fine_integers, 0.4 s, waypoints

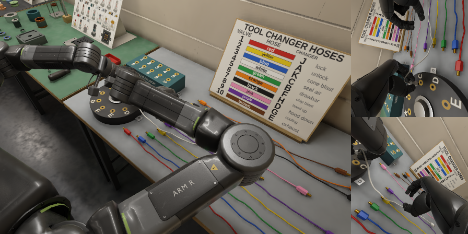R 478 -118 124, 7 -17 -98, 99 -9 9, 24, tips 15 27 124, 23 67 125, 6 67 125, -10 40 66, -21 39 59. L 530 63 95, 28 19 -94, -54 84 2, 7, tips 14 -32 125, 24 -53 126, 6 -56 126, -10 -43 56, -22 -41 51. Base. Camera 53 -390 645, 60 33 -73, 49 -87 0
47782,-11849,12357,21959,19923,-919,2434,1522,2718,12433,2344,6652,12530,608,6653,12539,-965,4016,6565,-2086,3865,5915,53050,6276,9457,-7879,26992,1589,714,1446,-3210,12504,2351,-5274,12583,603,-5573,12644,-980,-4297,5565,-2171,-4138,5099,0,0,0

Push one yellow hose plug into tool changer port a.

48289,-9765,6823,24240,20002,60,2423,1532,2689,12439,2320,6598,12579,606,6651,12543,-973,4019,6573,-2063,3865,5921,53067,6252,9444,-7882,26994,1583,0,1634,-4682,12056,2252,-4541,12361,619,-4792,12301,-990,-4319,5530,-2095,-4059,5173,-2,-9,3
